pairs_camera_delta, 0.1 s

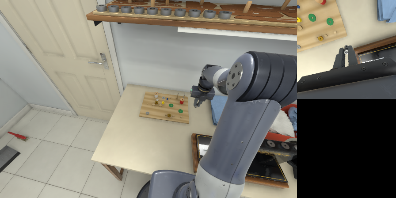R 285 31 727, 0 67 74, 98 15 -14, 11. Base. Camera 766, 0 -67 -74

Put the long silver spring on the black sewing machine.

position x=+20 y=+15 z=-48 rotation rx=+0.0 ry=-0.3 rz=-0.3 grip=-3
